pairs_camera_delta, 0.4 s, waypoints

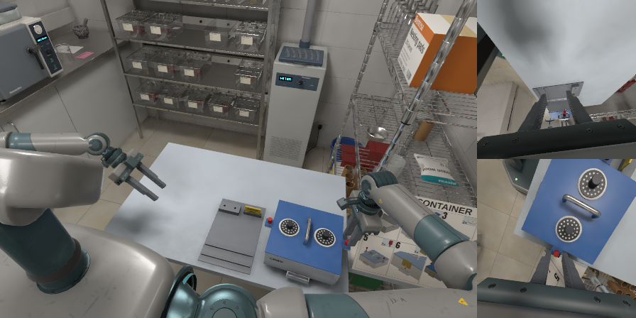R 368 260 887, -2 74 68, -1 -68 74, 28. L -293 117 981, 67 65 35, 25 -65 72, 50. Base. Camera 912, 2 -74 -68

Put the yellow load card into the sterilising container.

R: position x=-1 y=-5 z=-5 rotation rx=-0.2 ry=+0.0 rz=+0.0 | L: position x=+0 y=+0 z=+0 rotation rx=+0.0 ry=+0.0 rz=+0.0 | base forward=+0 left=+0 turn_left=+0.0
